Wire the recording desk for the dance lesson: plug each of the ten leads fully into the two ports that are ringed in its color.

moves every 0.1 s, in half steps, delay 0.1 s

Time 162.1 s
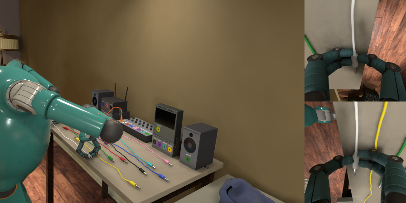C513 R430638521508599491575500566006t500489628i512512629m488512630e467579463 L340637626492599509426500432006t500511628i512489629m488488630e279544630

R492460519503502500500 L515462492
R492448528507504501500 L522448493500506500500
R497438537511506502500e512454526 L527438497500512500500
R503434545517510502500e514440520 L531434503500518500500
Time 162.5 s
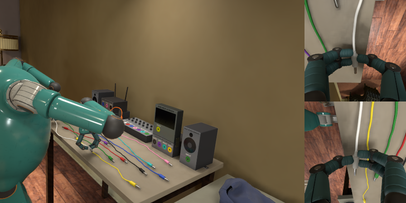C513 R429628526508600495576497565006t500489628i512512629m488512630e468576468 L344628625492599509424500435006t500511628i512489629m488488630e279541630

R511432552523514501500e511448509 L536430513500524500500
R516434556528516501500 L538430520499530502500
R520434559531518500500 L540428524499534502500
R522434561533518502500 L542428525499534502500e522480505
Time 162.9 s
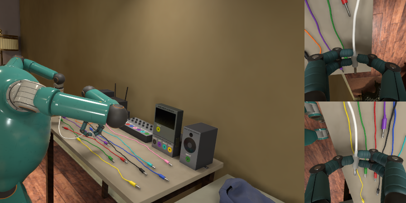C513 R431615536508599509581489557006t500489628i512512629m488512630e470566470 L350615627494599511415500448006t500511628i512489629m488488630e282538630

R519434561533518502500 L542430525499534502500
R519436561531518500500 L542434525499534502500
R520438562531518500500 L542440528500534500500
R522448566533518502500 L548452530500534500500
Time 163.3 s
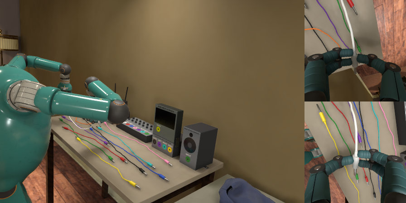C513 R436599552510594534589477539006t500489628i512512629m488512630e471562471 L360597633497599511403500474006t500511628i512489629m488488630e287534631

R522458569533518502500e497516516 L551464533499534502500
R524472573533518502500 L555476534499536502500
R524480576533518502500 L557484535500536500500
R524486579533518502500 L557490535500534500500
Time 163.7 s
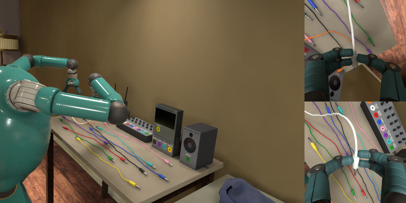C513 R441591568514583553594471520006t500489628i512512629m488512630e470564475 L372590640499599512400499501006t500511628i512489629m488488630e295535634

R525490582533518502500 L558490537498534499500
R525494582531520500500 L558492537498536499500
R526494580531520500500 L558492537500536500500
R525494582534518500500 L558492537500534500500
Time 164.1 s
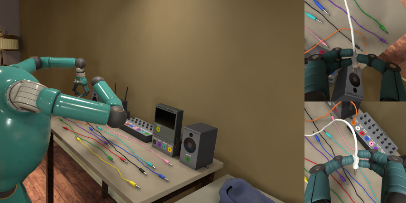C513 R445588583521571567595470503006t500489628i512512629m488512630e468570482 L382588647502599511403500523006t500511628i512489629m488488630e306537636

R525494582534518500500 L557492535500534500500
R525494582533518502500e475534542 L554502533500534500500e551502499
R525494582531518500500e474532543 L551514530500534500500
R524500579533518499500e467538545 L540534524500530500500
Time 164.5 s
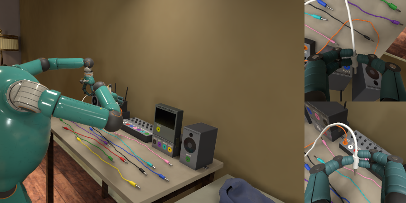C513 R451586602530554578595473482006t500489628i512512629m488512630e464578491 L395587654505599510412500547006t500511628i512489629m488488630e318539637

R523510578533518502500e461548546 L531554519498528499500
R521520574533518502500e454552542 L522574514498526499500
R522534569534520500500e446558541 L518590507500526500500
R519550564533520499500 L515596505500524500500
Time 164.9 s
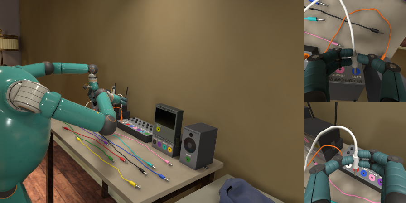C513 R457587619541536584591480464006t500489628i512512629m488512630e456587500 L402597659507599508424500565006t500511628i512489629m488488630e325544637

R517562557531518500500 L513596506500520500500
R516562548526514501500 L515586507498518499500
R515562541521512500500e424554530 L513576509500514500500
R512554529516508500500e427548524 L513560509500508500500
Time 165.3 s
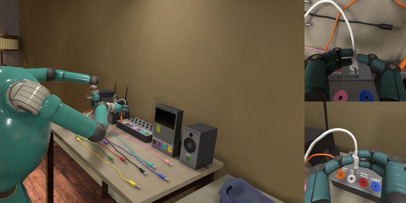C513 R461599632552516584585491449006t500489628i512512629m488512630e442599508 L406620661508599507436500577005t500511628i512489629m488488630e328554636

R508548518508504499500e442536516 L512546508500504500500
R506530508e462520510 L508526507
R503522503e476514506 L503518503
L503506503501500498500
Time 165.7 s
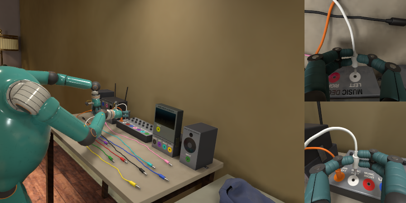C513 R463608636555511583584494446006t500489628i512512629m488512630e429607512 L408628662508599507438500579005t500511628i512489629m488488630e332560635

R500504500
hold
hold
R497502500 L501498498500502500500
R494506500500502500500e485510503 L502496501498504499500
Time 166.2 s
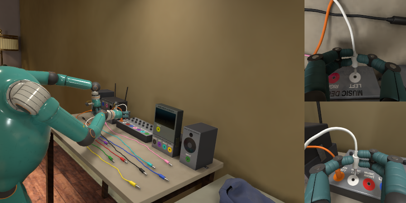C513 R463608636555511583584494446006t500489628i512512629m488512630e428608512 L408629662508599507438500579005t500511628i512489629m488488630e332560635

R493510499501502498500e475514502 L506496505500504497500
R493514499501500496500e476514500 L508498509
R494512500 L509498508500502500500
R498518499 L510502506
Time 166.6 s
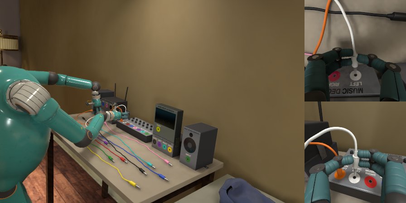C513 R462610636555510583583493445006t500489628i512512629m488512630e424610513 L409628663510599507440500580005t500511628i512489629m488488630e333560635

R500514500 L509500508
R499512502e485508503 L508498507
R500510500e482508503 L506500505
Re485506503
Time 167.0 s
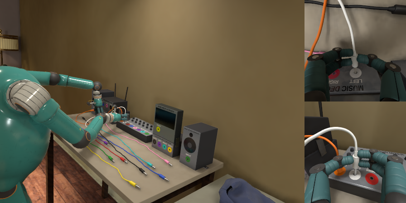C513 R461613636555509583583492445006t500489628i512512629m488512630e422611513 L411628665509599507441500580006t500511628i512489629m488488630e336560634

R500502500
R500502500 L500500500
hold
hold
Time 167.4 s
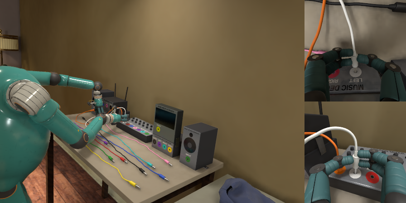C513 R461614636555509583583492445006t500489628i512512629m488512630e420612513 L412628665510599507441500580005t500511628i512489629m488488630e337560634

R500502500 L503500503
R500506500 L506500505
R500514500 L509500508
R500520500e486508501 L512500510
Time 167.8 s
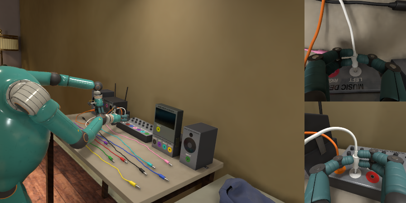C513 R461615636555509583583492445006t500489628i512512629m488512630e420612513 L412628666510599507441500581005t500511628i512489629m488488630e338561633

R500524500e480510502 L515500513501500498500
R501528498e480510502 L518500516
R501528498 L520498517
R501534498 L520498517
